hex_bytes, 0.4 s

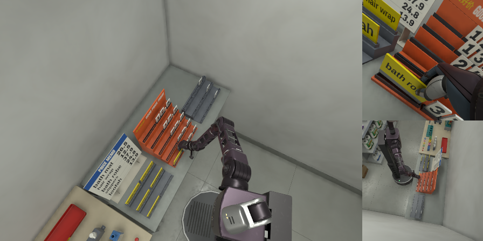R -9 1401 462, -12 99 -7, -88 -8 48, 0, tips 12 32 105, 20 45 105, 5 45 105, -9 36 47, -18 35 43. Base. Camera 1483, -1 90 45, 100 1 0

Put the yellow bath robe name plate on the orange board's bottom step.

7D87EC871800800800FFF800800800800800800800800800800800800800800800800800800
